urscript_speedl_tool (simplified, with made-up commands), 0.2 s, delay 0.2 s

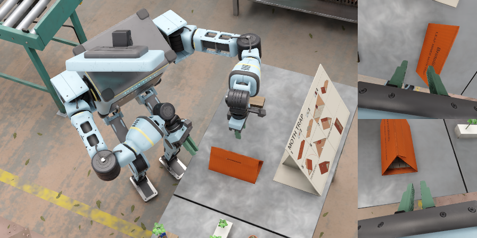R -170 1709 1062, 48 76 -44, -38 -27 -88, 15. L 23 1632 1088, 1 100 0, -41 1 -91, 42. Base. Camera 1787, -11 81 58, 99 13 0

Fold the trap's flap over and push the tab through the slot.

halt
